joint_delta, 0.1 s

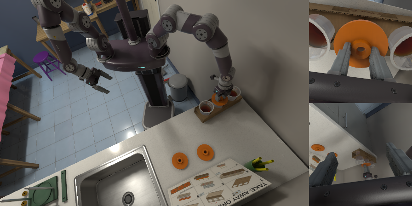R joints 11 14 3 143 -131 -42 30, 288 -117 347, -5 53 -85, -100 -8 1, 94. L joints 64 42 40 72 6 23 -40, 256 571 133, 6 3 -100, -50 87 0, 38. Torso joints 969. Base. Camera 781 347 998, -48 -21 -85, -11 98 -18

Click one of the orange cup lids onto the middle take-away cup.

R499500500500500500502500 L501508501495503497496490 B500500500
